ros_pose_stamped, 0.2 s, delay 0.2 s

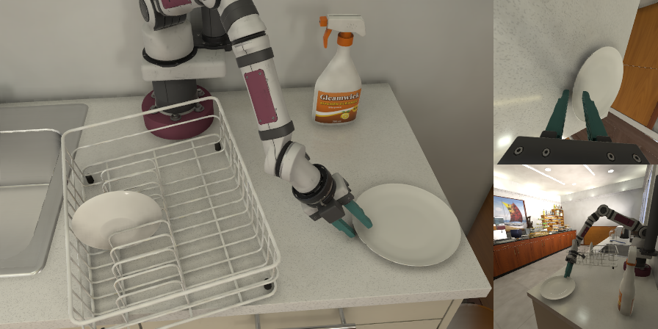R 389 345 935, -4 60 -80, -6 80 60, 26. Camera 929 107 1634, -72 4 -69, 7 100 -1
pose: {position: {x: 0.3889, y: 0.3449, z: 0.9349}, orientation: {x: 0.034, y: -0.948, z: -0.317, w: 0.012}}
gripper: {position: 0.0258}

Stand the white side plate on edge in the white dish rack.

pose: {position: {x: 0.3883, y: 0.3519, z: 0.9350}, orientation: {x: 0.033, y: -0.947, z: -0.318, w: 0.011}}
